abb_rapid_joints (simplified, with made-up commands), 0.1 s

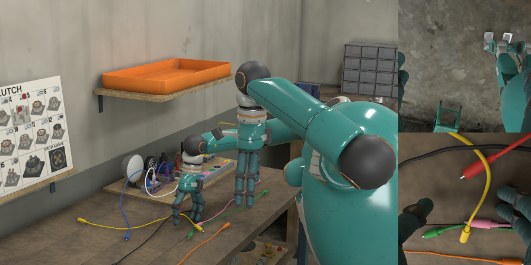R joints 73 45 -53 98 -110 86 -5, 506 -94 25, 8 17 -98, -39 -90 -19, 72, tips 0 -45 146, 12 44 146, -12 45 146. L joints 113 126 -59 134 -50 107 -48, 232 370 325, 0 0 -100, 0 -100 0, 126, tips 0 75 145, 12 -74 147, -12 -74 147. Torso joints 444. Base. Camera 58 1483 752, 24 -93 -26, -97 -25 0
T_ROB_R: MoveAbsJ [72.8,44.9,-53.0,97.6,-109.5,85.6,-4.8], v10, fine, tool0;
T_ROB_R: g_MoveTo 72.4;
T_ROB_R: Set_thumb [0.0,-45.0,145.8];
T_ROB_R: Set_index [11.5,44.0,146.2];
T_ROB_R: Set_middle [-11.5,44.9,146.2];
T_ROB_L: MoveAbsJ [113.3,125.7,-59.2,134.0,-50.0,106.9,-48.4], v10, fine, tool0;
T_ROB_L: g_MoveTo 126.1;
T_ROB_L: Set_thumb [0.0,75.1,145.4];
T_ROB_L: Set_index [11.5,-74.0,146.6];
T_ROB_L: Set_middle [-11.5,-74.0,146.6];
Set_torso [444.5];
Set_base [0.0,0.0,0.0];

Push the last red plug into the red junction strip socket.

T_ROB_R: MoveAbsJ [73.1,44.4,-53.1,97.1,-109.6,85.6,-4.8], v20, fine, tool0;
T_ROB_R: g_MoveTo 72.0;
T_ROB_R: Set_thumb [0.0,-45.1,145.7];
T_ROB_R: Set_index [11.5,43.9,146.2];
T_ROB_R: Set_middle [-11.5,44.8,146.3];
Set_base [-0.1,-0.1,0.0];
